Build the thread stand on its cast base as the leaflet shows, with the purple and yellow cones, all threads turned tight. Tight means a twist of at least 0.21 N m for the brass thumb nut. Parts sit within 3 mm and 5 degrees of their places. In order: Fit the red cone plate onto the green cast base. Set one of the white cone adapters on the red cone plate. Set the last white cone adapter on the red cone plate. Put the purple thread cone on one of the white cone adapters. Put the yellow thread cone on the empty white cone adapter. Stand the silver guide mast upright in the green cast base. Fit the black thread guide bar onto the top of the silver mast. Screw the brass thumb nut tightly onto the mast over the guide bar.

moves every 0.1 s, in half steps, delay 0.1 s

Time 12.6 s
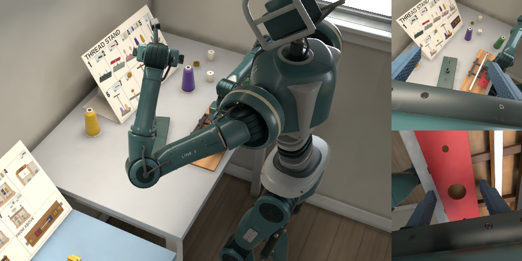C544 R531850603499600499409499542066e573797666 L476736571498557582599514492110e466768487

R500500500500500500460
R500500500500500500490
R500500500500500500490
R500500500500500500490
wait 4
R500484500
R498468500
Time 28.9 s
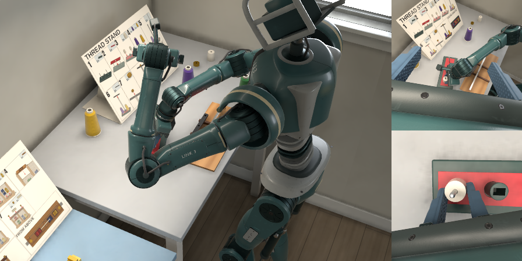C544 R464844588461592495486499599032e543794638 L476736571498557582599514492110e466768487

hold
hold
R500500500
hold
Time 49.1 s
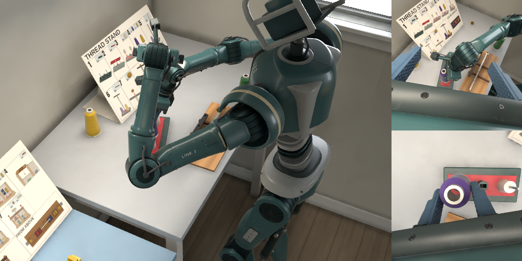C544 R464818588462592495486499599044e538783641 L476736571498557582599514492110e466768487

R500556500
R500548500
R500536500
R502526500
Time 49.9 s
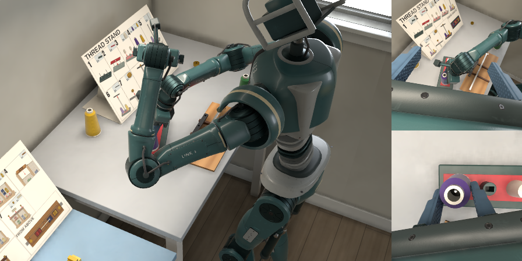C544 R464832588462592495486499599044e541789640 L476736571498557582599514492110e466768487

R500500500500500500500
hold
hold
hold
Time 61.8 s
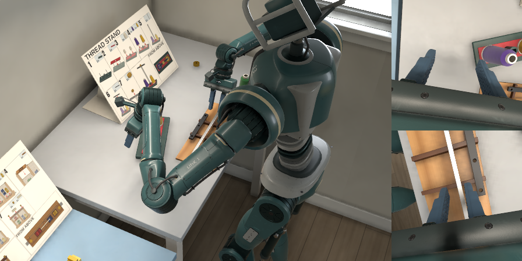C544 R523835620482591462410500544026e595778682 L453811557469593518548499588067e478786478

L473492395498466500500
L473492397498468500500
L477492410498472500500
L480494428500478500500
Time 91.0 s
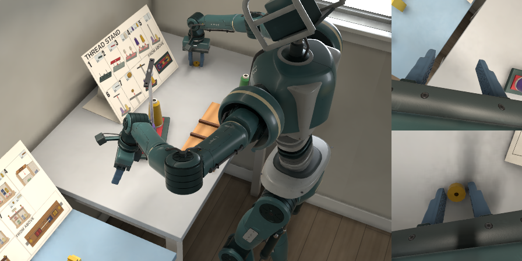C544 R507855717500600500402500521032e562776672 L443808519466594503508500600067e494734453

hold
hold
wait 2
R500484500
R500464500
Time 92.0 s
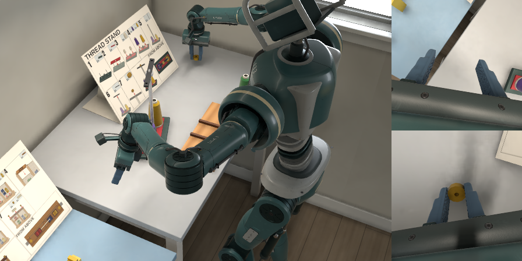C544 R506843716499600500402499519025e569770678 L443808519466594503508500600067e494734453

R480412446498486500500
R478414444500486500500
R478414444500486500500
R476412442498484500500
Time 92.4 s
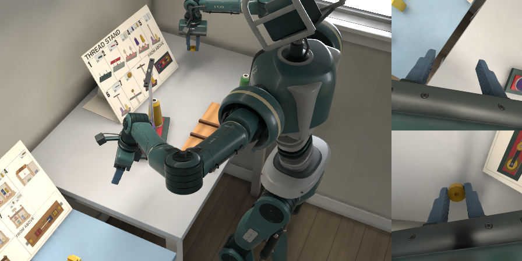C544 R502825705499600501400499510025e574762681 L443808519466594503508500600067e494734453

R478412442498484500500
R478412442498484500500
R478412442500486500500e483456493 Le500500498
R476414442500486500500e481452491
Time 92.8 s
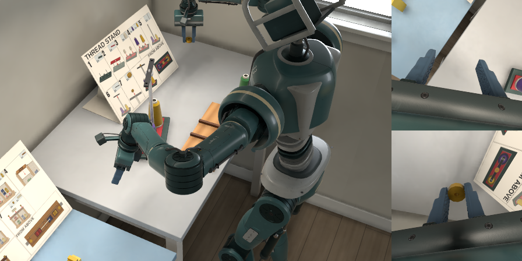C544 R498806693499600500400499498025e573754682 L443808519466594503508500600067e494734453

R475418438500484500500e472462488
R474424431498482500500e470468483
R471436423498478500500
R468446416500476500500
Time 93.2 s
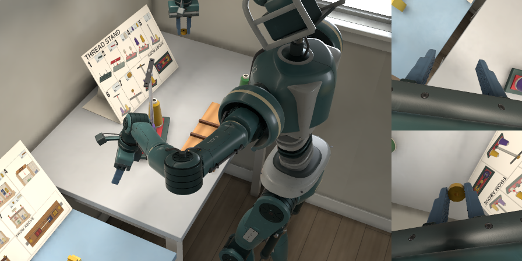C544 R493788679499600500401499486025e568745679 L443808519466594503507500600067e493734453

R463458410500476500500
R462468405500476500500
R462472403500476500500
R464474404500474500500
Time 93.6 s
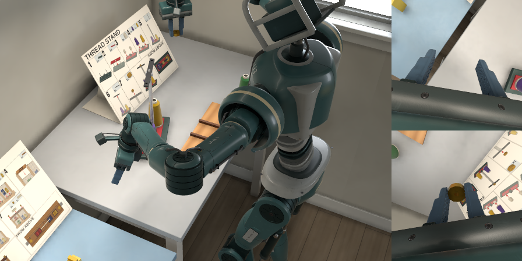C544 R486778660499600500405499468025e559740673 L443808519466594503508500600067e494734453

R464474404500474500500
R464474404498474500500
R462474403498474500500e452464442
R462474403500474500500e455462437
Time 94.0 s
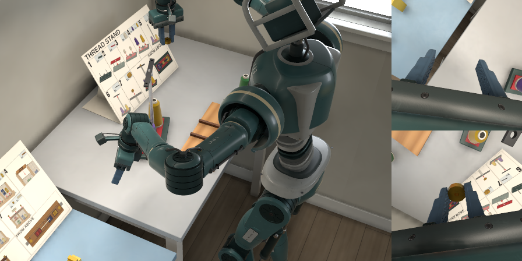C544 R479773638500600500413500451025e547737663 L443808519466594503508500600067e494734453

R464476404500474502500e452474432 L500500500
R464480404500474500500
R465488408500476500500
R468498416500478502500
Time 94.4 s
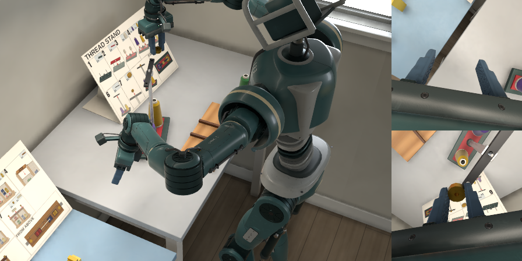C544 R471768617500600500424500435025e537731648 L443808519466594503508500600067e493734453

R477508440500484502500
R485514465500490500500
R494512485
hold
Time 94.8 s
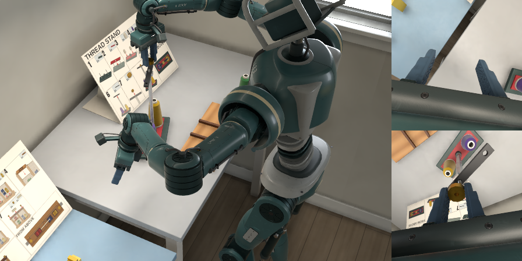C544 R466769604500600500433500426025e532731636 L443808519466594503508500600067e493734453

hold
hold
R500502502
R498506502
R498510500
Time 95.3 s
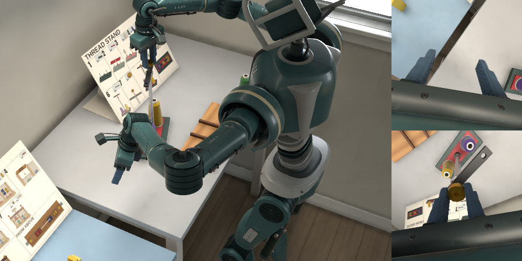C544 R466770603500600500433500425025e532731636 L443808519466594503508500600067e493734453

R498510500
R498510500
R498510500
R500512500
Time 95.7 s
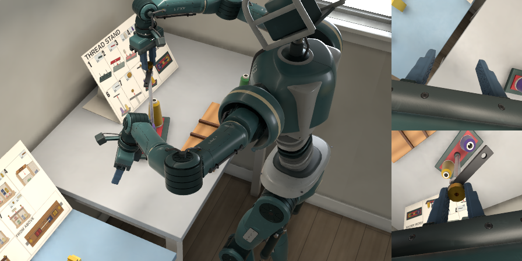C544 R465772603500600500433500426025e531732636 L443808519466594503508500600067e493734453

R500512500
R500510502
R500508500
R500506500
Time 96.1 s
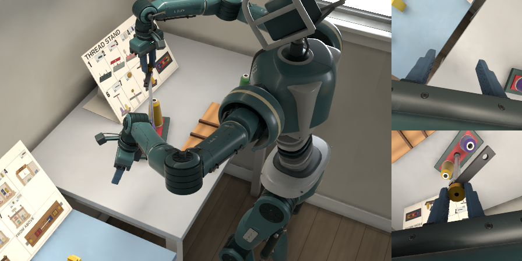C544 R465774603500600500433500425025e531734636 L443808519466594503508500600067e493734453

hold
hold
R500504500500544500500
R500504500500586500500
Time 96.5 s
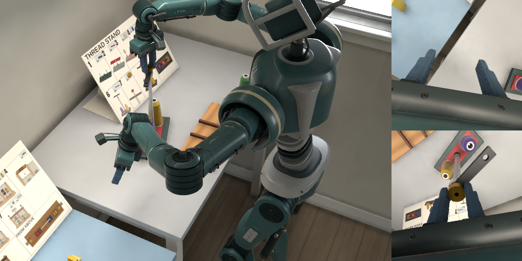C544 R465775603500600500431500428025e531734637 L443808519466594503508500600067e493734453

R500504500500604500500
R500504500500606502500
R500504500500606502500
R498504500500606500500
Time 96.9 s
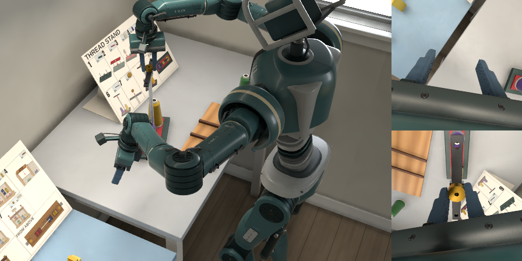C544 R465775603500600500400500495025e532733637 L443808519466594503508500600067e493734453

R498504500500606500500
R498504500502602500500
R500504500500578502500
R500504500500552502500
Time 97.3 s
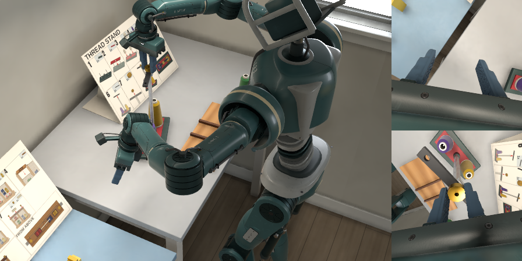C544 R465775603500600500423500564025e532732636 L443808519466594503508500600067e493734453

R500504502500538500500
R498504500502536500500
R498504500502536500500
R498504500500536500500
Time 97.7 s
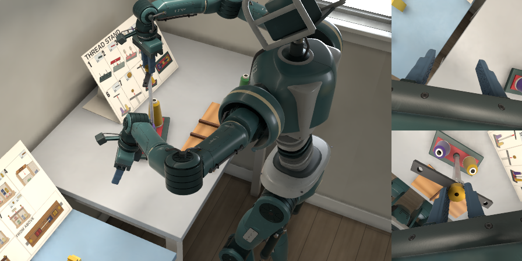C544 R465775603500600500445500583025e532731637 L443808519466594503508500600067e493734453

R500504502500536500500
R500504502502536500500
R498504500502536500500
R498504500500536500500
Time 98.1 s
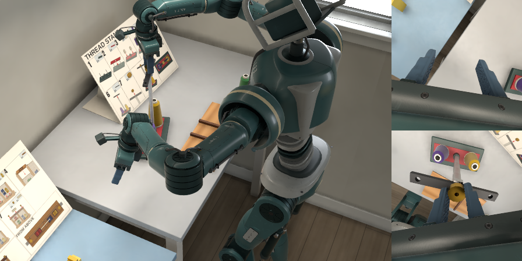C544 R465775603500600500468500595025e532731637 L443808519466594503508500600067e493734453

R500504500500536500500
R500504500500540500500
R500504500500564500500
R498504500502590500500
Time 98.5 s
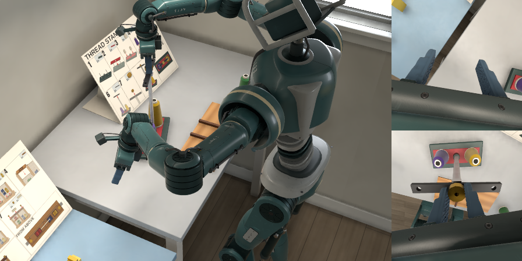C544 R465775603500600499497501600025e532731637 L443808519466594503508500600067e493734453

R498504500502604500500
R500504500500606500500
R500504502500606502500
R500504502500606500500e504484499
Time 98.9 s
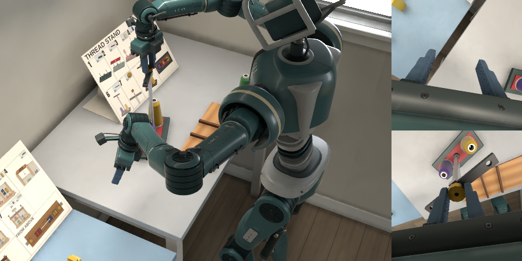C544 R465775603500600499566501575025e532729636 L443808519466594503508500600067e493734453

R498502500500606500500
R498502498502602500500
R500502500500576500500
R500502500500550500500
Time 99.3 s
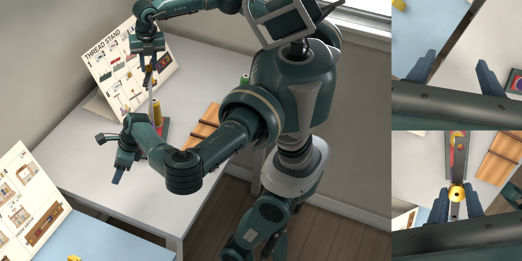C544 R465775603500600500600500510025e533726635 L443808519466594503508500600067e493734453

R500502502500538500500
R498502500500536500500
R498502500500534500500
R500502500502538502500
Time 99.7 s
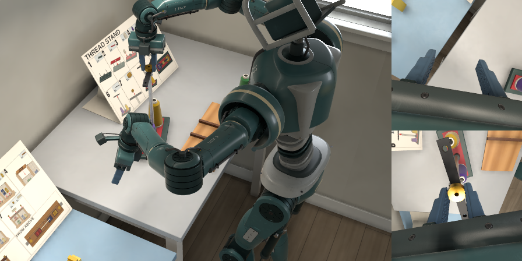C544 R465775603500600499598500481025e533726635 L443808519466594503508500600067e493734453

R500502500502564502500
R498502502500582502500
R498502502500558500500
hold
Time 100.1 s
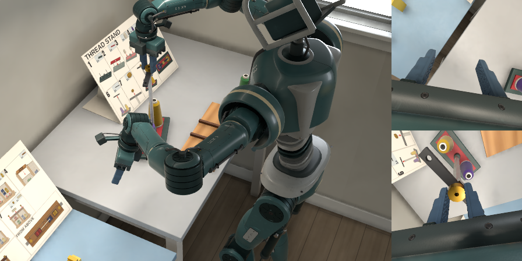C544 R465775603500600499579500438025e534724635 L443808519466594503508500600067e493734453

R500502500
hold
R500502500500500500511
R500502500500498500500
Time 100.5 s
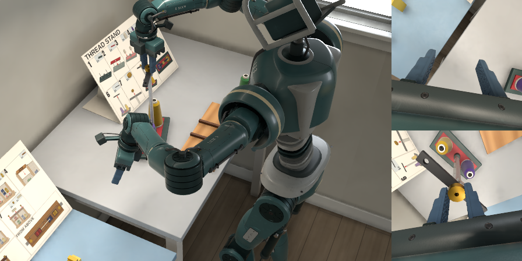C544 R465775603500600500576500435026e534724635 L443808519466594503508500600067e493734453

R500502500500488500500
R500500500500450500500
R500500500500412500500
R500500500500392500500
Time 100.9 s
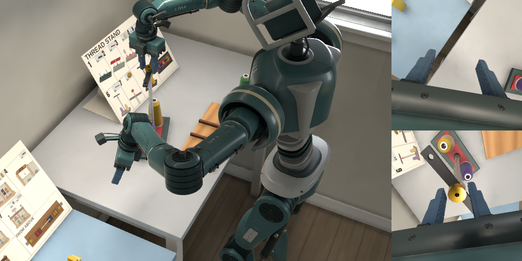C544 R465775603500600500590500456036e533725635 L443808519466594503508500600067e493734453

R500500500500388500500
R500500500500388500500
R500500500500388500500
R500500500500388500500
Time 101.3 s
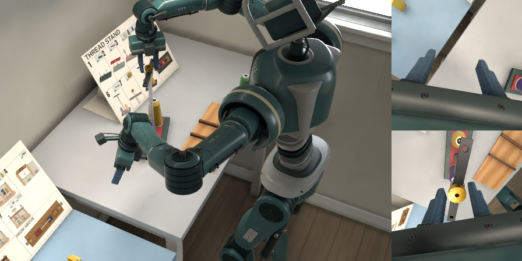C544 R465775603500600500593500536036e533727636 L443808519466594503508500600067e493734453

R500500500500388500500
R500500500500388500500
R500500500500386498500
R500498500500388500500
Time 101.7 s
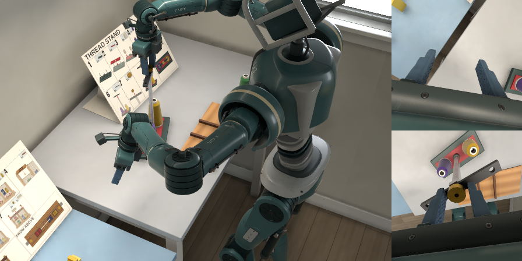C544 R465775603500600500536501593036e532729637 L443808519466594503508500600067e493734453

R500500500500388500500
R500500500500388500500
R500500500500388500500
R500500500500388500500
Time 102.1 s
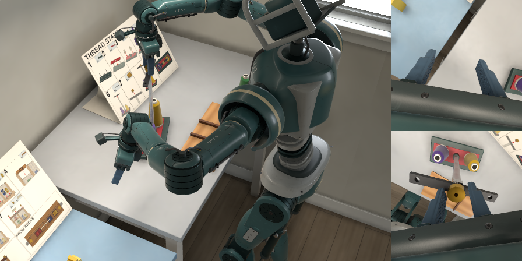C544 R465775603500600500455500589036e532731637 L443808519466594503508500600067e493734453

R500500500500388500500
R500500500500388498500
R500500500500388498500
R500500500500388500500
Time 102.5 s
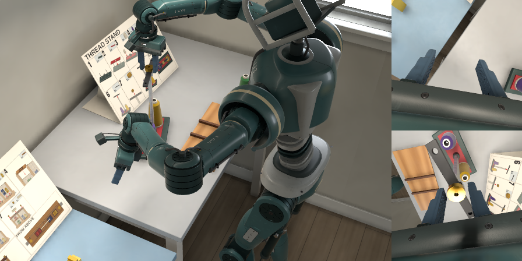C544 R465775603500600500404500526036e532732637 L443808519466594503508500600067e493734453

R500500500500388500500
R500500500500388498500
R500498500500394498464
R500500500500434500500
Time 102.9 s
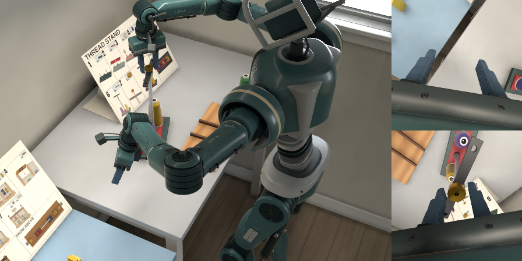C544 R465775603500600500415500447036e531733637 L443808519466594503508500600067e493734453

R500500500500486500500
R500500500500546500500
R500500500500590500500
R500500500500610500500
